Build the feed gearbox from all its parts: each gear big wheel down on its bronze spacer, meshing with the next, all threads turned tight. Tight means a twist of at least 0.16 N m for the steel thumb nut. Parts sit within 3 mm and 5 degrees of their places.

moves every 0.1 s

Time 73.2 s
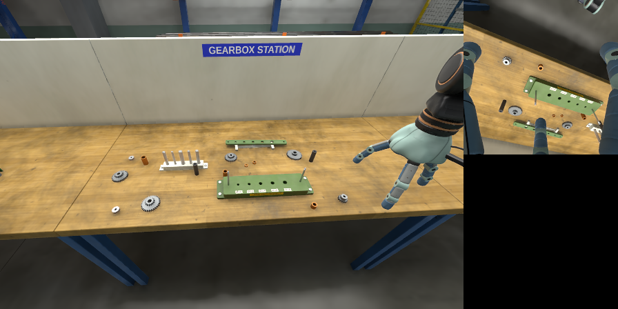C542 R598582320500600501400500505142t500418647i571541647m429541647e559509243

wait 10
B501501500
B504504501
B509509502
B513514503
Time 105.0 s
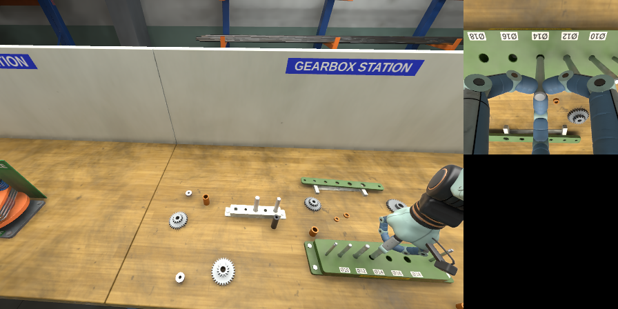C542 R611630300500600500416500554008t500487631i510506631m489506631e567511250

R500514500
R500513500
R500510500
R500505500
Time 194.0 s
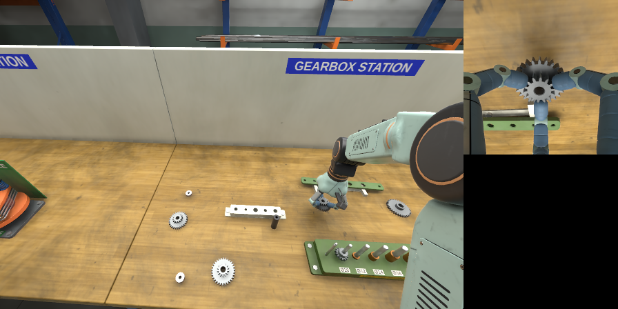C542 R586641342500600500420500560031t500475632i519512631m480512631e567527278

R511470459500498500500
R512472457500498500500
R512474457499498500500
R512474456499498500500
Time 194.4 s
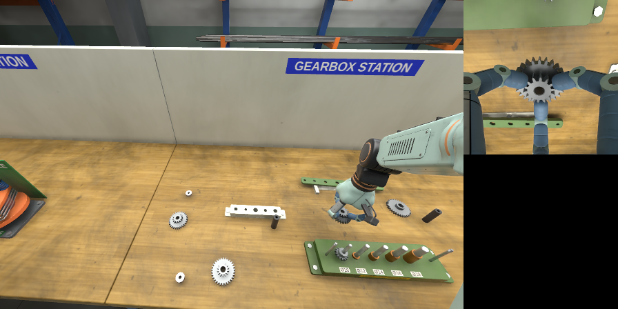C542 R592630324500600501418500557031t500475632i519512631m480512631e565516261

R512475455499498500500
R512477455499498500500
R511482458499498500500
R510488463
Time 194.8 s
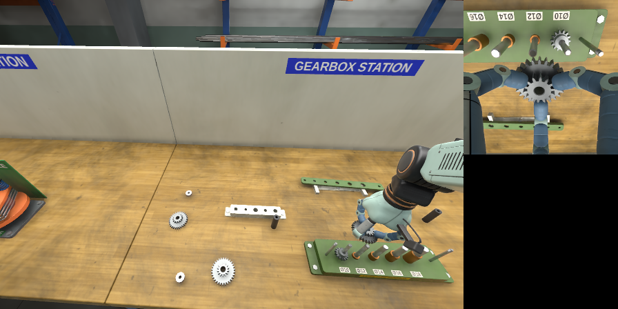C542 R597621305500600501416500555031t500475632i519512631m480512631e561509245

R507497475499499500500
R504503487
R502504496i492493495m509492494
hold
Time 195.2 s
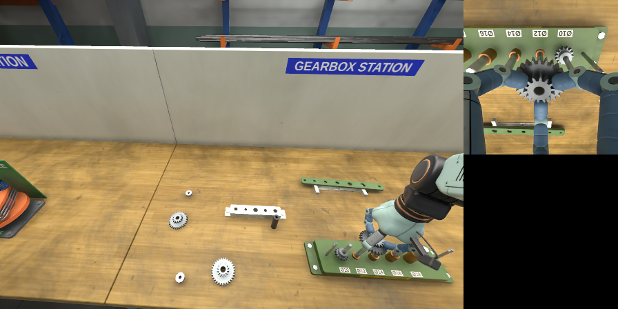C542 R598622300500600500416500554031t500475632i520511631m480512631e559509241

hold
hold
R499505500500499500500
R499511500500498499500
R500514500
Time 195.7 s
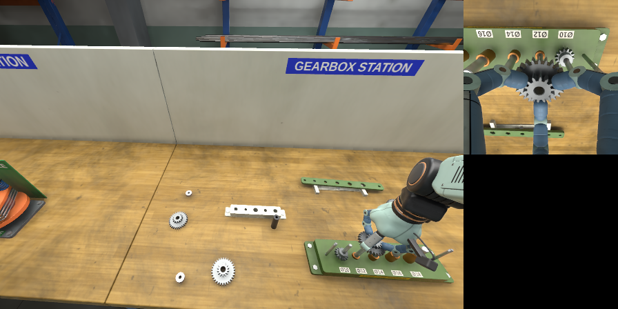C542 R598625300501600500415501553031t500475632i520511631m480511631e560509243

R500514500
R500517500
R500521500
R500526500
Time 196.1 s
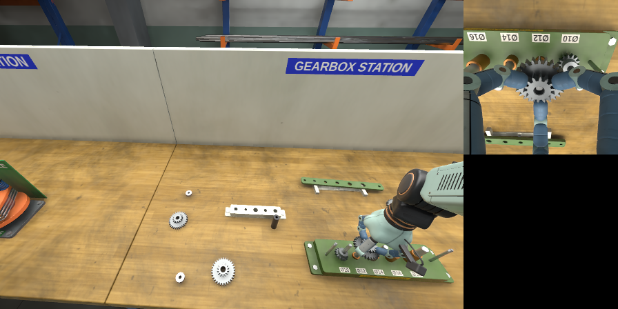C542 R598633300501600500415501553031t500475632i520511631m480511631e563510248

R500527501i493492495m508492494
R500521500
R500515499
R500511500
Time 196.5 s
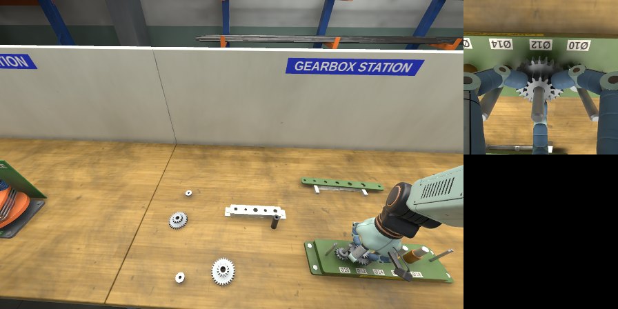C542 R598643300501600500415501553031t500475633i520510631m480511631e567513255

R500509500
R500505500
hold
hold
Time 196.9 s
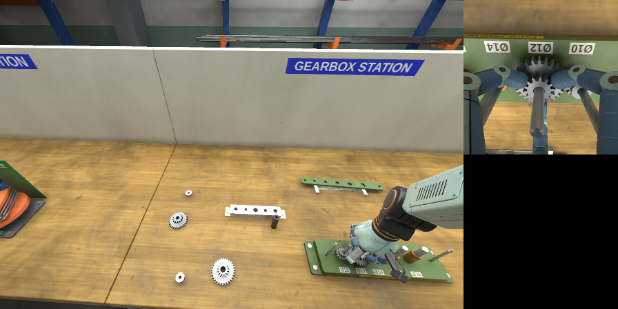C542 R598645300501600500415501553031t500475632i520510631m480511631e568514256

R500501500500500501500t500505497i496497497m504496497
Rt500501500i499500500m501500500
R500500500t500498500i502501500m498501500
R500498500t500496500i504502500m496502500
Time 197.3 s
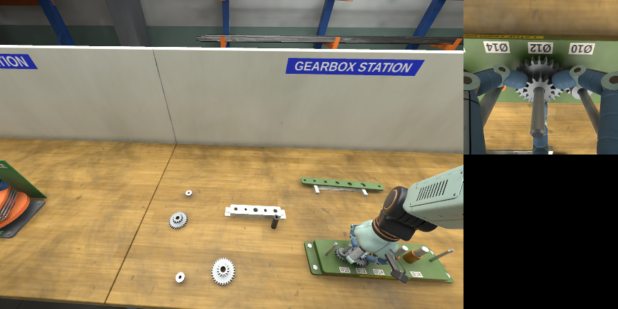C542 R598646300500600500415500553033t500474632i521511632m479512632e568514257

R500493500t500493500i506503500m494503500
R500487500t500495500i505504500
R500476500t500498500i503503501m497502501
R500466500
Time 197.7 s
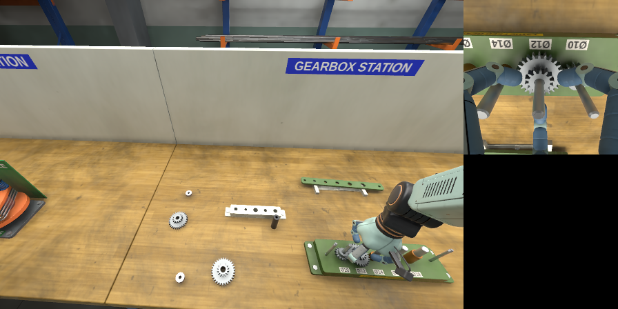C542 R598640300500600500415500553046t500468632i527515632m473514632e566512252

R500462500m500501501
R498464500
R490471502
R478480505500499500500
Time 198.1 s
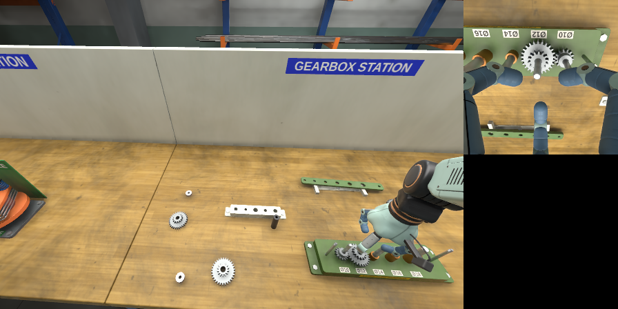C542 R596624301500600500415500553046t500469632i527515633m473515633e559509242

R464490509
R452498511
R446504512
R445508513500499501500
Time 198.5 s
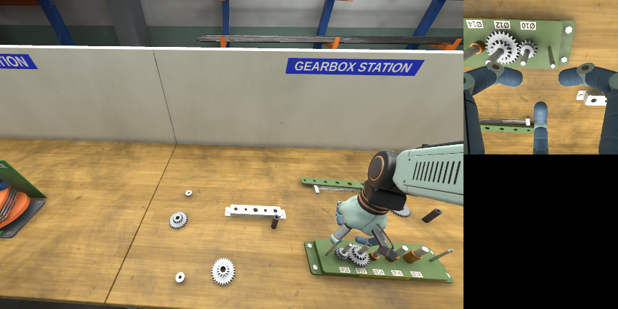C542 R577622305501600500415501552046t500469632i527515633m473515633e556508238

R446509513
R446510513500499501500
R445510513
R445510513500499501500
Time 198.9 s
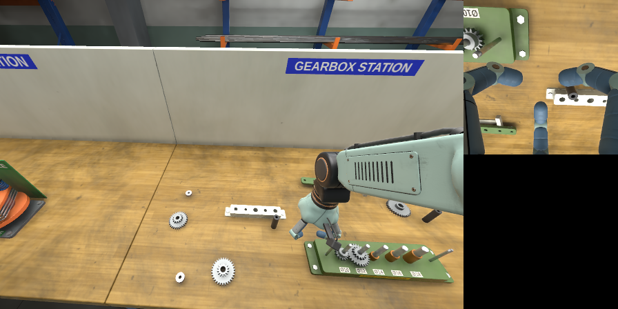C542 R554626310501600500414501551046t500469632i527515633m473515633e556509243

R445510512
R446510512501499501500
R446510512
R445510513500499501500
